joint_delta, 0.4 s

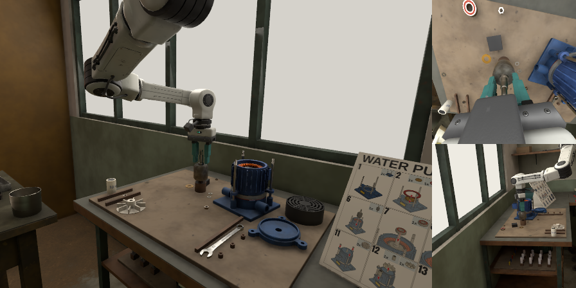R joints -107 68 103 102 -65 -83 -36, 588 311 138, 0 0 -100, 60 -80 0, 36. Torso joints 566. Base. Camera 114 -444 378, 57 80 -20, 82 -58 4

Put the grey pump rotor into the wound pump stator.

R500500500500500500500464 B500500500
